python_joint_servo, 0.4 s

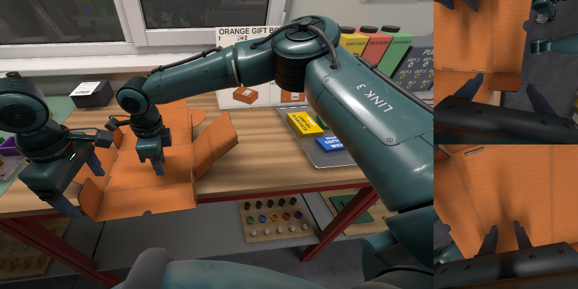R joints 104 4 -113 79 109 -72 -12, 475 26 824, 0 -1 -100, 99 -15 0, 34. L joints 105 47 -103 115 98 -85 -41, 406 177 867, 0 1 -100, -95 30 0, 92. Torso joints 275. Base. Camera 109 -24 1209, 70 -21 -68, -29 -96 0
right.servo_j([1.818, 0.073, -1.973, 1.377, 1.897, -1.263, -0.214])
right.gripper.move(0.034)
left.servo_j([1.826, 0.819, -1.791, 2.012, 1.709, -1.476, -0.712])
left.gripper.move(0.092)
torso.move(0.275)
base.move(0.000, 0.000, 0.000)

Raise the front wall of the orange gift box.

right.servo_j([1.784, 0.071, -1.995, 1.378, 1.871, -1.229, -0.216])
left.servo_j([1.765, 0.777, -1.830, 1.954, 1.651, -1.416, -0.718])
torso.move(0.276)
